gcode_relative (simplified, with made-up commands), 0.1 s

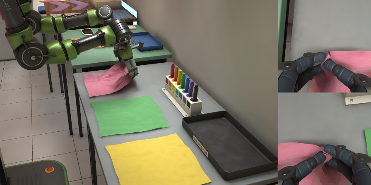R 571 -76 69, 30 0 -95, -1 -100 0, 0, tips 0 -6 142, 12 7 145, -12 8 145. L 573 73 67, 30 0 -95, 0 -100 0, 0, tips 0 6 143, 12 -7 145, -12 -6 145. Base. Camera 217 -1310 634, 26 85 -46, 95 -30 0

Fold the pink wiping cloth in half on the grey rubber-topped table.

T1 G91 G1 X-3.1 Y-0.4 Z3.2 A0.0 B-2.2 C0.0 S0.0
T2 G91 G1 X-2.9 Y0.2 Z3.5 A-0.1 B-2.3 C0.0 S0.0
